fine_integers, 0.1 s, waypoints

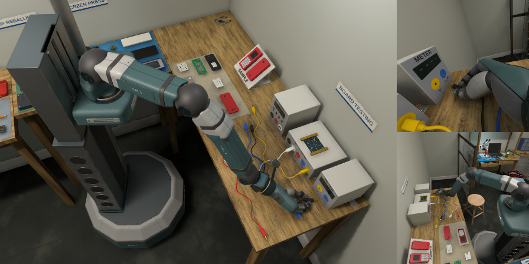R 758 -316 811, 86 20 -47, 24 -97 2, 3, tips 17 33 125, 16 59 126, 6 43 75. Base. Camera 394 -763 1908, -1 56 -83, 100 -1 -2
75823,-31587,81073,-25807,-3202,-15600,272,1660,3330,12493,1564,5886,12568,642,4317,7478,0,0,0

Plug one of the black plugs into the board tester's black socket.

75813,-31647,80994,-25887,-3211,-15455,0,1721,5303,11747,1917,4115,11866,643,4324,7105,0,0,-13
